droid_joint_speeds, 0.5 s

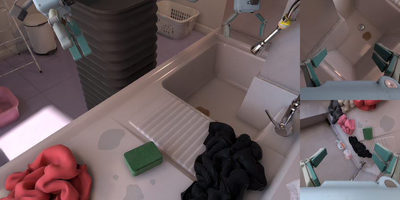R joints 15 89 122 67 -69 -22, 440 -426 1177, 71 -10 -70, -57 51 -65, 120. L joints 43 12 81 29 -106 138, 540 223 992, 31 -28 -91, -73 -68 -3, 120. Torso joints 411. Camera 857 -641 1457, -50 53 -69, 73 69 0

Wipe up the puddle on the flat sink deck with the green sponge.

[-0.01, -0.51, -0.41, -0.19, 0.22, 2.02, 0.00, 0.01, 0.00, 0.01, 0.00, -0.01, 0.00, 0.00, -0.003]
